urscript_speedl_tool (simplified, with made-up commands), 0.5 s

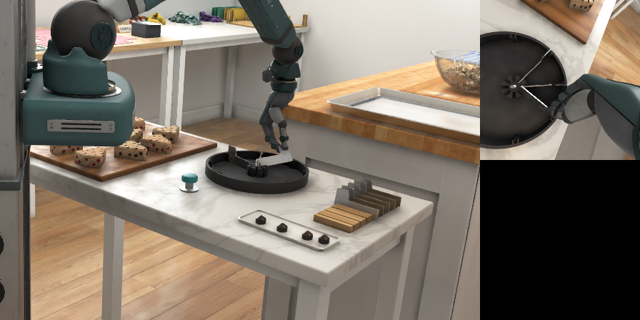R 143 476 1669, 38 80 -47, -50 60 63, 0, tips 15 41 124, 23 53 124, 7 54 124. Base. Camera 534, 2 30 95, 100 -8 0

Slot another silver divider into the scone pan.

speedl(in_tool([-0.004, -0.022, 0.013, 0.00, -0.04, -0.05]), a=5)
rq_move(255)
set_thumb([0.000, 0.000, 0.000])
set_index([0.000, 0.000, 0.000])
set_middle([0.000, 0.000, 0.000])
set_base([0.000, 0.000, 0.002])
